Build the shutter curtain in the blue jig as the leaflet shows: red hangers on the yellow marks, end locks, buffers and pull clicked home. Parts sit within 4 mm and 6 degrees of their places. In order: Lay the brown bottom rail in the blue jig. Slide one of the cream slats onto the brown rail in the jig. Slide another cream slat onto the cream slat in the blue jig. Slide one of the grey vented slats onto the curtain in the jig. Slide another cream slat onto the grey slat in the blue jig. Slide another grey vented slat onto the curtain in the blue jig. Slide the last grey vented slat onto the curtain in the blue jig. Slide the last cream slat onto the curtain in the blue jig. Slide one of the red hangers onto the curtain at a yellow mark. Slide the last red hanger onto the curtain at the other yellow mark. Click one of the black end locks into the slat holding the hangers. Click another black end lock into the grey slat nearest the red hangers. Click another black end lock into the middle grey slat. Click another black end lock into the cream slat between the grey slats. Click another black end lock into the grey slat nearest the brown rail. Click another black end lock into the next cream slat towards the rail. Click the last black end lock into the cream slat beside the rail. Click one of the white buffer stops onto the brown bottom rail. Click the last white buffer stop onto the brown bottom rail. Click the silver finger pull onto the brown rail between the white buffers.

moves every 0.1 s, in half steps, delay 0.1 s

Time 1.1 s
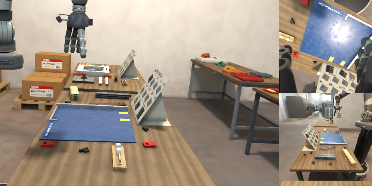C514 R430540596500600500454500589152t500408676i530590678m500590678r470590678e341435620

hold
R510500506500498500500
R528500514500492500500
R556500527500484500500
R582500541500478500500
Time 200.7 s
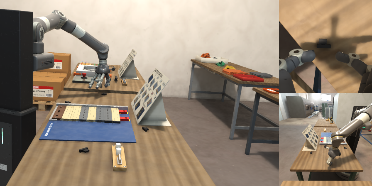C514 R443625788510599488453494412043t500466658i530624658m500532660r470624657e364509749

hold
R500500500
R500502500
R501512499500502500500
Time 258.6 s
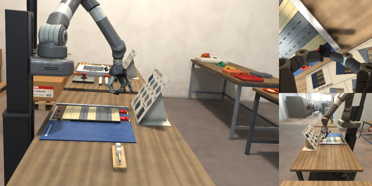C514 R474610690504600491561505579019t500477658i530614665m500519660r470614666e407466699

R511498380498508500500e554476462
R516496381498508500500e560478458
R516498381498508500500e565482453
R516500381498506500500e566484449
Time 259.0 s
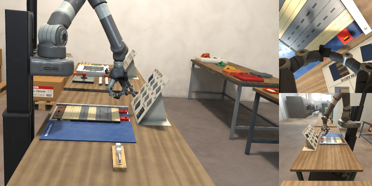C514 R477609663503599490565506575019t500477658i530614665m500519660r470614666e419460689

R516500383e567486444
R514498383500502500500e567488438
R514500381
R514502381
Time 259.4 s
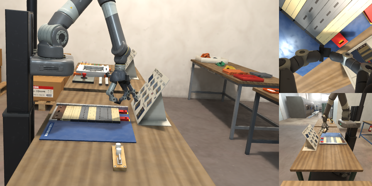C514 R480609637502600490567506574019t500477658i530614665m500519660r470614666e435456676

R512504382498502500500
R508506381e555504424
R504508382500504498500e553508421
R502514382500508498500e552512417
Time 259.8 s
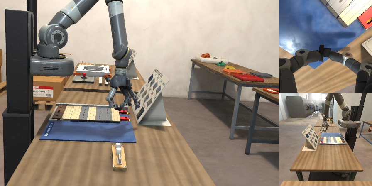C514 R482611610502599490568506573019t500477658i530614665m500519660r470614666e449455657

R495520382498514500500e551518415
R491524387498520500500e548524418
R485528397500526500500e543528425
R484526418500528498500e535528440
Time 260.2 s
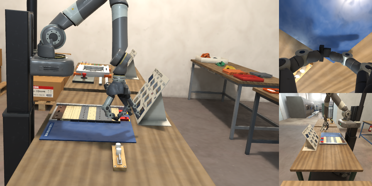C514 R481615584501599490577506564019t500477658i530614665m500519660r470614666e461460639

R488518441500522498500
R492510469498512500500
R495504489498504500500
hold
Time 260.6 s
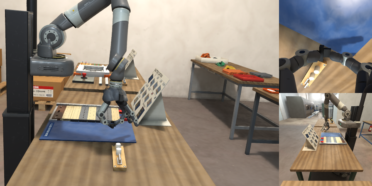C514 R478619573499599490585506553019t500477658i530614665m500519660r470614666e467465629

hold
hold
B499500502
B495500508
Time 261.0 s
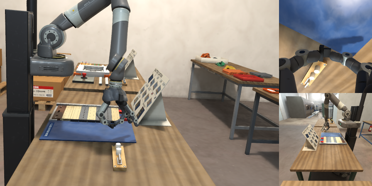C514 R478619573499599489585506553019t500477658i530614665m500519660r470614666e467465629

B490500518
B485500527
R500498502 B480499535
B476499543
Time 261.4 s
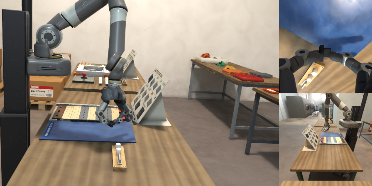C514 R476619578500599489581506558019t500477658i530614665m500519660r470614666e462465632

B472499550
R498500500 B468498556
B464498563
B461498567
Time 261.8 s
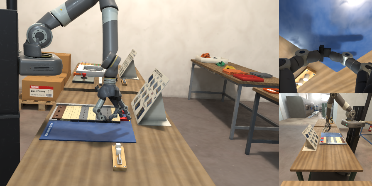C514 R470619592502599489570506571019t500477658i530614665m500519660r470614666e448465642

B459497572
R500500500 B458497576
B456497577
B455497578
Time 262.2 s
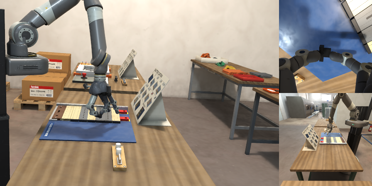C514 R456619607504599490552506585019t500477658i530614665m500519660r470614666e425465651

B456497578
B457497577
B457497576
B459497572
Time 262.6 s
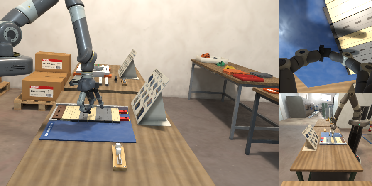C514 R439619620507599491530506595019t500477658i530614665m500519660r470614666e397465654

B461497568
B464497562
B468498556
B472498548
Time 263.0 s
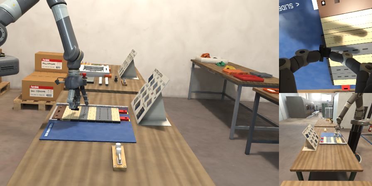C514 R422619627508599493509506599019t500477658i530614665m500519660r470614666e373465652

R503500500 B476498542
B480499534
B485499525
B490499518
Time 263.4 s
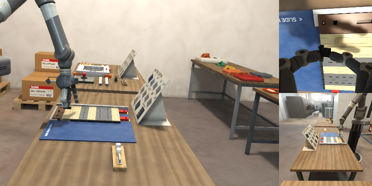C514 R412619629509599494497506600019t500477658i530614665m500519660r470614666e359465648

B495499510
R501500499
hold
hold
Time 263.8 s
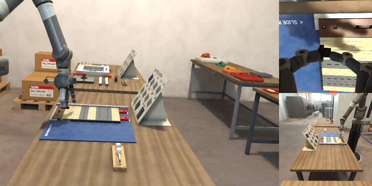C514 R410619629509599494495506600019t500477658i530614665m500519660r470614666e356465646

R499500501
hold
hold
hold
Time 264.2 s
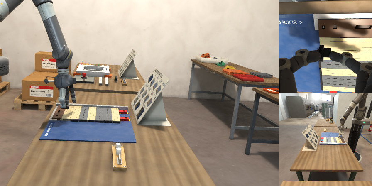C514 R410619629509599494495506600019t500477658i530614665m500519660r470614666e356465646

R502500496 B500500500
R506500480
R516498458500498500500
R528498425500496500500
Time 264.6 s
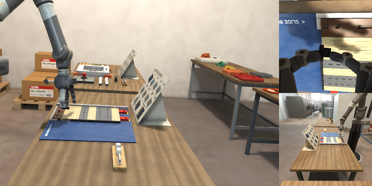C514 R411619626509599494495506600019t500477658i530614665m500519660r470614666e357465645

R536498398500496500500
R539498387501496501500e578490422
R541502385500496500500e575496422
R536518398500496500500e576508423
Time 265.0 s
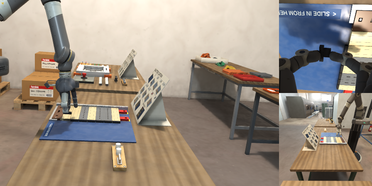C514 R419619604509599495491506599019t500477658i530614665m500519660r470614666e372462631

R531534413500496500500e575520428
R522550436e572532433
R514558459
R505548482e552524432
